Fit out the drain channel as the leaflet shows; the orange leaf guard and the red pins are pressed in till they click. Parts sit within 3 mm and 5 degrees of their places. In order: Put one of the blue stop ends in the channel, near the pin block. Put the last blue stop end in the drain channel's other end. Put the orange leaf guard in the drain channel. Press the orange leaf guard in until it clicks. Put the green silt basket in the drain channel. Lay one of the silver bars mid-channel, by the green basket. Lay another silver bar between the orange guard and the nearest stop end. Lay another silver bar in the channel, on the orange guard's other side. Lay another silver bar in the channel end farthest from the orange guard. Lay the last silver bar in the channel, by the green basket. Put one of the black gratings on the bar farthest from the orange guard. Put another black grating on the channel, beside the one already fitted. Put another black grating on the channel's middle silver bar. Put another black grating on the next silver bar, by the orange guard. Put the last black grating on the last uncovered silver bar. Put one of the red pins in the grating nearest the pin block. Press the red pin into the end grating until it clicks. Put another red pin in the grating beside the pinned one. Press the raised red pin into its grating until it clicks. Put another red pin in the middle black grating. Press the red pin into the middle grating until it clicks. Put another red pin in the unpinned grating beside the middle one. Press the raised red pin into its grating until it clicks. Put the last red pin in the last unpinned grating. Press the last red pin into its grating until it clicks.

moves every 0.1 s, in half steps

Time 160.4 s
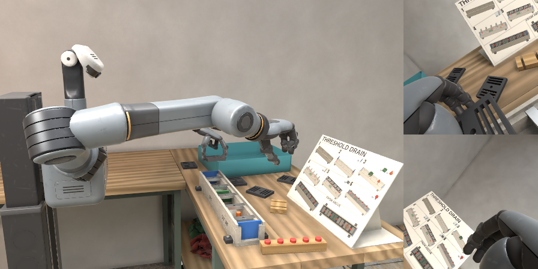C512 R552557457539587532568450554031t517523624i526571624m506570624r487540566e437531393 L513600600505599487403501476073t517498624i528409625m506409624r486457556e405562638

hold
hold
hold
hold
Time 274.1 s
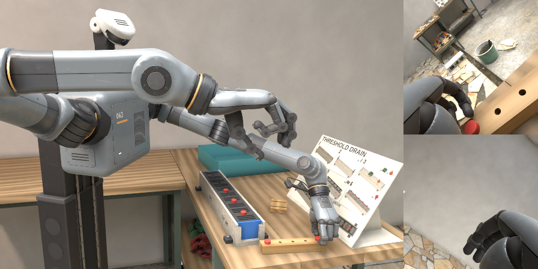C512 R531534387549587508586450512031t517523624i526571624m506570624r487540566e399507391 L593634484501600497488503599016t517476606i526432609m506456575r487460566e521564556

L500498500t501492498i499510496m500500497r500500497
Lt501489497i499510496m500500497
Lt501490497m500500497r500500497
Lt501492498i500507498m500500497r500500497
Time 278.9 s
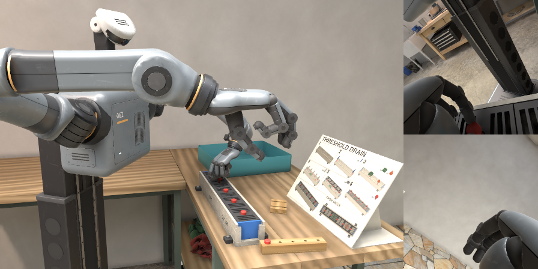C512 R531534387549587508586450512031t517523624i526571624m506570624r487540566e399507391 L520617574495600499573504568005t517470608i525441609m506455563r486457557e479523625

L500500500
hold
hold
hold
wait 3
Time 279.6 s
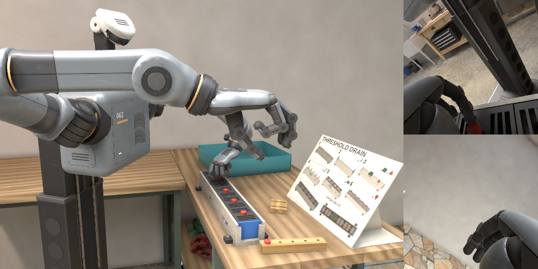C512 R531534387549587508586450512031t517523624i526571624m506570624r487540566e399507391 L520617574496600499573504568005t517470608i525441609m506455563r486457557e479523625

L499504502
L499510502
L500512500
L500514500
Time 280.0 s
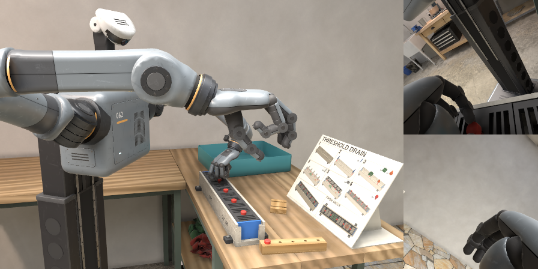C512 R531534387549587508586450512031t517523624i526571624m506570624r487540566e399507391 L519618574496600499573504568005t517470608i525441609m506455563r486457557e479524626

L500514500
L500514500
L500514500
L500516500
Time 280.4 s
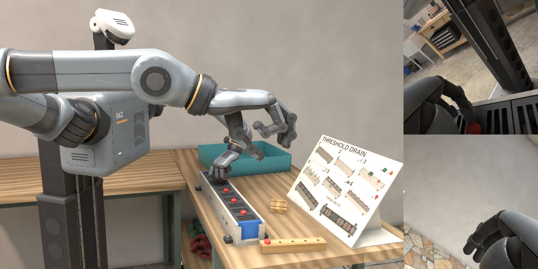C512 R531534387549587508586450512031t517523624i526571624m506570624r487540566e399507391 L520620574496600499573504568006t517470607i525441608m506455563r486457557e480526626

hold
L500510503
hold
hold
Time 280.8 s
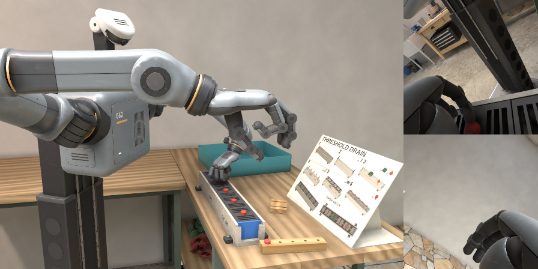C512 R531534387549587508586450512031t517523624i526571624m506570624r487540566e399507391 L519620573495600499573504568005t517469607i525442608m506455563r486457557e480526626

L500502503t502493499i499507497
L502496504t501498500i500502499
L502494504t500501500i500499500
L503496503t500501499
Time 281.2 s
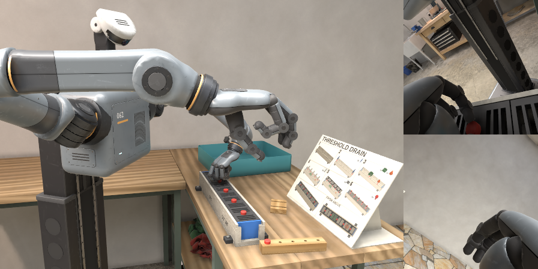C512 R531534387549587508586450512031t517523624i526571624m506570624r487540566e399507391 L520619574495600499573504568007t517470607i525440609m506455563r486457557e479525626

Lt500502499i500498499
Lt500503500i500498499
Lt500507500i501492500m500501502r500501502
Li501492501m500501507r500501505
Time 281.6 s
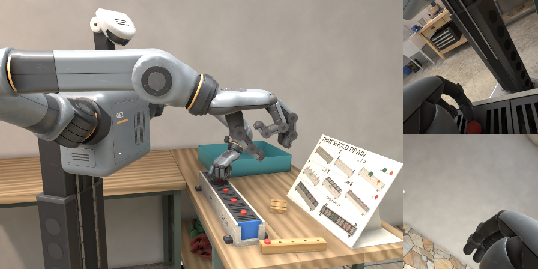C512 R531534387549587508586450512031t517523624i526571624m506570624r487540566e399507391 L520619574495600499573504568014t517476607i526435608m506456564r487458558e479525626

Lt501503501m500501508r500501505
Lm500501507r500501505
L500498500m500500505r500501505
Lr500501504
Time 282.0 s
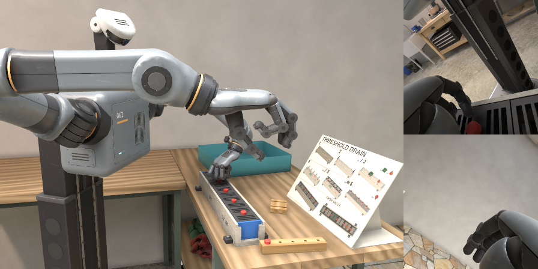C512 R531534387549587508586450512031t517523624i526571624m506570624r487540566e399507391 L520619574495600499573504568017t517477608i526431609m506457573r487459565e479525626

Lm500500502
Lm500500501
Lm500500501
hold
L500498500
L500486500
L502476501
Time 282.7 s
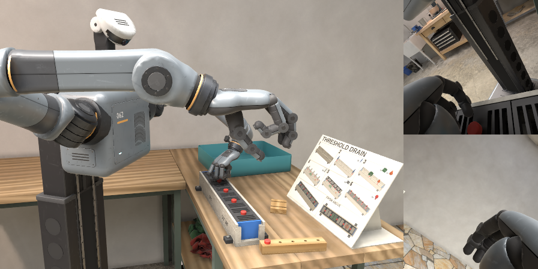C512 R531534387549587508586450512031t517523624i526571624m506570624r487540566e399507391 L520618574495600499573504568017t517477608i526431609m506456575r487459566e479524626

L509480508500500497500
L518490513500500494500
L521500515501500493500
L520506514
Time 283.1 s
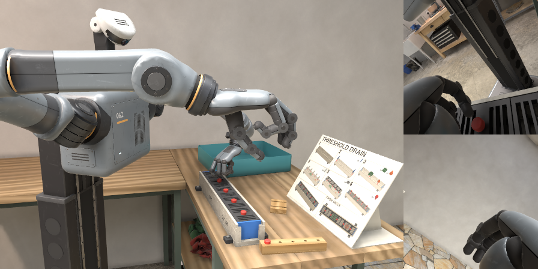C512 R531534387549587508586450512031t517523624i526571624m506570624r487540566e399507391 L523615576499600499573501568017t517477608i526431609m506456575r487459566e479522625

L512512508500500497500
L504518501
L500520500
L500518500
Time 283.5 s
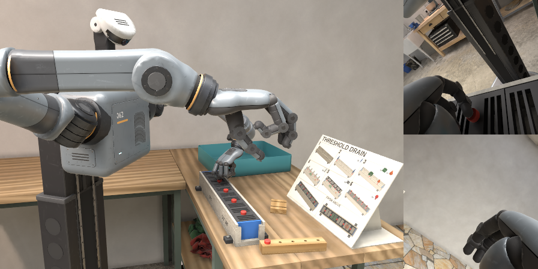C512 R531534387549587508586450512031t517523624i526571624m506570624r487540566e399507391 L525618577500600499573501568017t517477608i526432607m506456575r487459566e479525626

L500522500i500498502
L502528501
L502532504i500496505
L503532503
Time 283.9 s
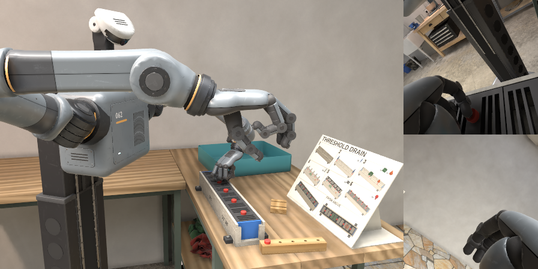C512 R530534387549587508586450512031t517523624i526571624m506570624r487540566e399507391 L524620577499600499573501568016t517477608i526433605m506456575r487459566e480527626

L503528503i500495507
Li500494508
Li501492509
Li501491510
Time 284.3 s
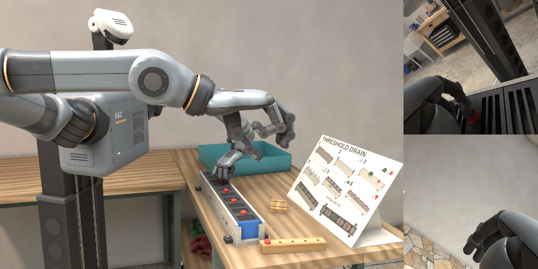C512 R530534387549587508586450512031t517523624i526571624m506570624r487540566e399507391 L524620577499600499573502568015t517477608i526434604m506456575r487459566e480528626

Li501490510
L505518504i501489511
L505510504i501489510
L503502503i501489508
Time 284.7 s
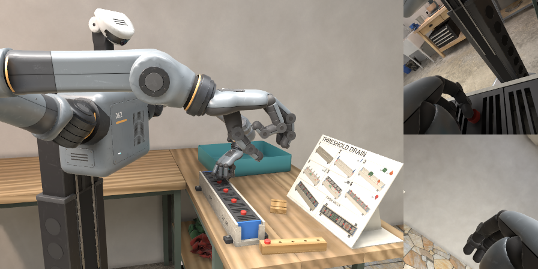C512 R530534387549587508586450512031t517523624i526571624m506570624r487540566e399507391 L525619577499600499573501568016t517477608i526432609m506456575r487459566e480527626

L502494501
L498476499i501490505
L498458490
L509450458501494498500i500503497
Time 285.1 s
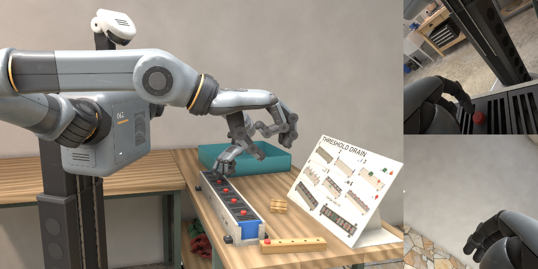C512 R531534387549587508586450512031t517523624i526571624m506570624r487540566e399507391 L525614577500600499573501568022t517477608i527422615m506456575r487459566e479521625

L521458423500488500500t500499500i501497497
L529480401500486500500i500502495
L532498388500484500500i500507496
L533506384498482499500t500501499i500500501
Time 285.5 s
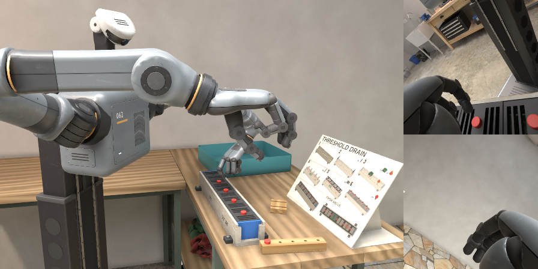C512 R531534387549587507586450512031t517523624i526571624m506570624r487540566e398507391 L531608556500600500566500575019t518476608i526425610m506456575r487459566e485534624

L530506384497482500500t501489497i500508496m500500498r500500498e553578469
L532504383497482500500t500499500i500504499m500499500r500500501e559570456
L533506381498482499500t500495498i499513494m500500499r500500499e561560447
L533508381498482499500t499506501i500501501m500500501r500500501
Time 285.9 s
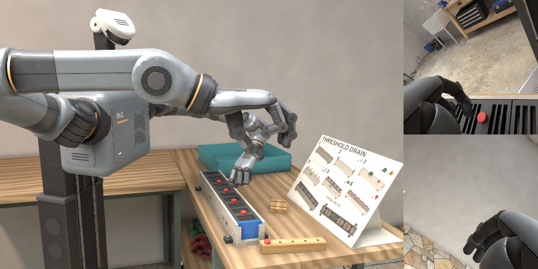C512 R531534387549587507586450512031t517523624i526571624m506570624r487540566e398507391 L538610530499600499555501584011t518472607i526433608m506456574r487459566e498550615

L533506384498484499500t500497499i499505498m500500499r500500499
L532506385498484499500t499504501i500495502m500500501r500500501
L532506383498482499500t500503501
L532508383498482499500
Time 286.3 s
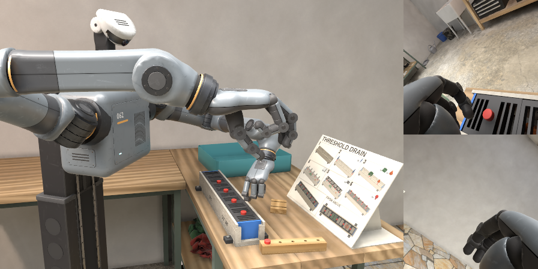C512 R531534387549587507586450512031t517523624i526571624m506570624r487540566e398507391 L545611504499600499544502590014t517474607i526433608m506456575r487459566e510560598

L532510385498482499500
L530522397498484499500
L524538416498488499500
L516556448498492499500
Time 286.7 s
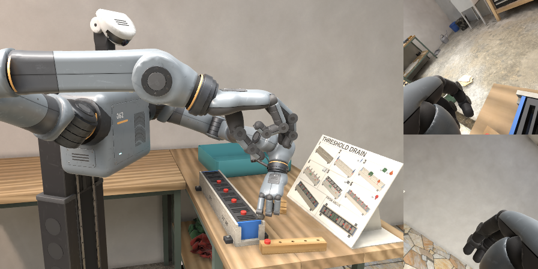C512 R531534387549587507586450512031t517523624i526571624m506570624r487540566e398507391 L552616482499600498534502594016t517476608i526431609m506456575r487459567e517565580

L508568475498494499500e496522473
L504562493
L502544501
L499522502
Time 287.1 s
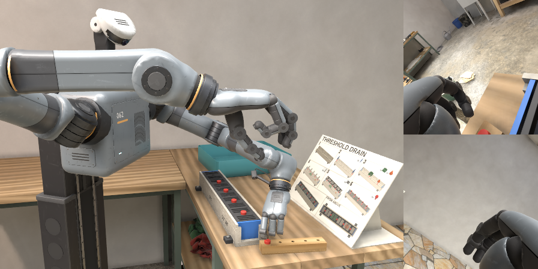C512 R531534387549587507586450512031t517523624i526571624m506570624r487540566e399507391 L553628478499600498532502595016t517476608i526431609m506456575r487459567e516569575

hold
hold
hold
L502502501
L502504501
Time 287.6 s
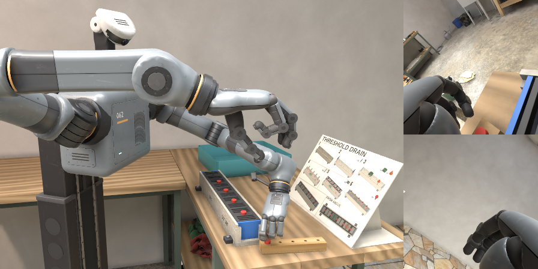C512 R531534387549587508586450512031t517523624i526571624m506570624r487540566e399507391 L553629478500600498531502595016t517476608i526431609m506456575r487459567e516570575

L500508503
L500510503
L500510503
L499510502
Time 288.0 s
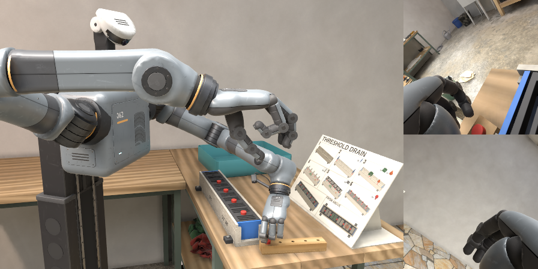C512 R531534387549587508586450512031t517523624i526571624m506570624r487540566e399507391 L553631479500600498531502595016t517476608i526431609m506456575r487459567e516570575

L500510500
L500510500
L500508500
L500508500
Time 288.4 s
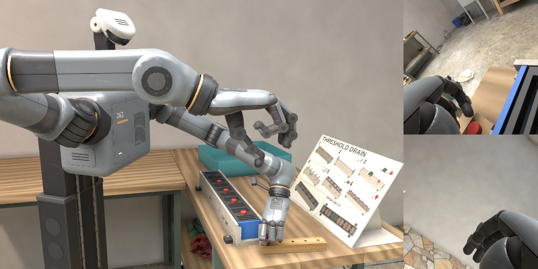C512 R531534387549587508586450512031t517523624i526571624m506570624r487540566e399507391 L553633479500600498531502595016t517476608i526431609m506456575r487459567e515571575

L500510500
L500510500
L500508500
L500500500
